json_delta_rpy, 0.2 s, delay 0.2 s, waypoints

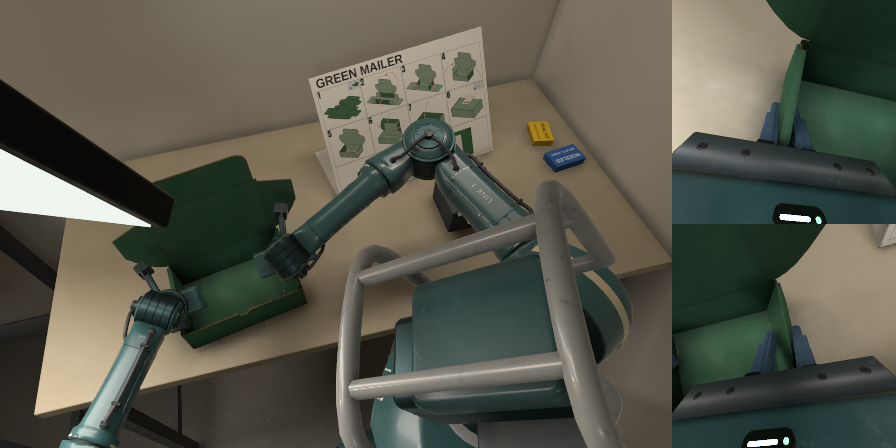R 492 -13 58, 51 -17 -84, -33 -95 0, 24. L 564 201 26, 50 -16 -85, -32 -95 0, 14. Base. Camera 20 175 857, 47 -33 -82, -65 -76 -7

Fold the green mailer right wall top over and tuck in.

{"right": {"position": {"x": -1.5, "y": -5.9, "z": -34.3}, "rotation": {"roll": 0.8, "pitch": 0.7, "yaw": 0.5}, "grip": 0.13}, "left": {"position": {"x": 1.3, "y": 1.6, "z": -11.1}, "rotation": {"roll": -0.2, "pitch": -0.6, "yaw": 0.2}}, "base": {"forward": -0.1, "left": 0.1, "turn_left": 0.0}}
